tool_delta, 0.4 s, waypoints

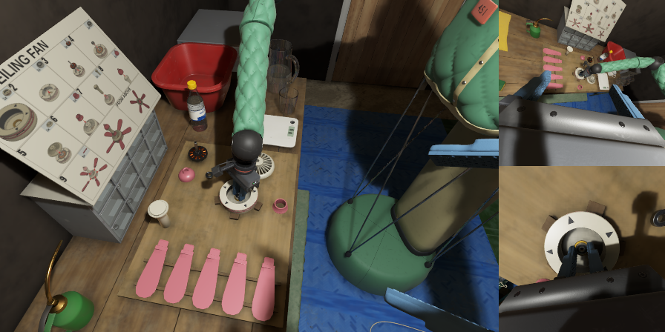R -43 753 503, -14 98 -11, -63 0 77, 21. L 135 194 100, -57 60 56, 42 -38 83, 110. Camera 792, -1 77 64, 100 1 0

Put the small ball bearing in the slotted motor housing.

R501501503500481500479 L500500500500500500500
